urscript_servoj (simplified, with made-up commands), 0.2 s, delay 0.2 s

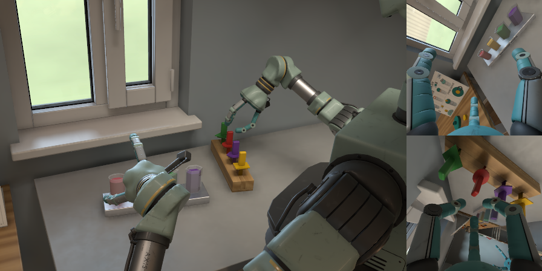R joints 44 44 -13 79 -142 111 11, 596 -373 159, 37 47 -80, -78 63 0, 37, tips 0 -27 147, 23 13 147, -23 13 146. L joints 27 47 -23 141 62 -75 110, 495 158 257, 77 -52 -37, -64 -64 -43, 142, tips 0 82 147, 71 -41 147, -71 -41 147. Torso joints 388. Base. Camera -60 692 759, 52 -72 -46, -79 -61 6
right: servoj([0.7704, 0.7760, -0.2250, 1.3749, -2.4818, 1.9389, 0.1923])
right: rq_move(189)
right: set_thumb([0.000, -0.027, 0.147])
right: set_index([0.023, 0.013, 0.147])
right: set_middle([-0.023, 0.013, 0.146])
left: servoj([0.4644, 0.8236, -0.3944, 2.4565, 1.0757, -1.3006, 1.9163])
left: rq_move(0)
left: set_thumb([0.000, 0.082, 0.147])
left: set_index([0.071, -0.041, 0.147])
left: set_middle([-0.071, -0.041, 0.147])
set_torso([0.388])
set_base([0.000, 0.000, 0.0000])

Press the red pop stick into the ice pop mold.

right: servoj([0.6944, 0.7534, -0.2030, 1.3372, -2.4648, 1.8539, 0.1625])
right: rq_move(205)
right: set_thumb([0.000, -0.021, 0.147])
right: set_index([0.019, 0.011, 0.147])
right: set_middle([-0.020, 0.011, 0.146])
set_base([0.000, 0.000, -0.0001])
